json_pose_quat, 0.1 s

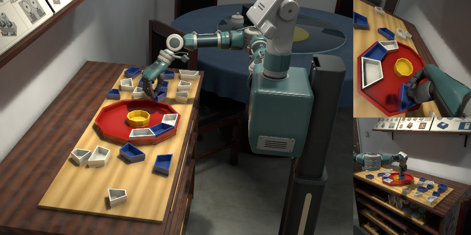R 479 -391 108, 0 -1 -100, 73 68 -1, 0, tips 15 40 124, 24 53 125, 6 54 125, -10 42 57, -21 41 52. Base. Camera 174 1239 944, 11 -86 -49, -99 -14 3
{"arm": {"position": [0.479, -0.391, 0.108], "rotation": [0.004, 0.400, 0.917, -0.006], "gripper": 0.000, "thumb": [0.015, 0.040, 0.124], "index": [0.024, 0.053, 0.125], "middle": [0.006, 0.054, 0.125], "ring": [-0.010, 0.042, 0.057], "little": [-0.021, 0.041, 0.052]}, "base": [0.000, 0.000, 0.000]}

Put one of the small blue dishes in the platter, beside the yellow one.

{"arm": {"position": [0.470, -0.354, 0.108], "rotation": [0.001, 0.322, 0.947, -0.009], "thumb": [0.018, 0.059, 0.116], "index": [0.022, 0.044, 0.122], "middle": [0.006, 0.046, 0.121], "ring": [-0.010, 0.042, 0.056], "little": [-0.021, 0.041, 0.051]}}
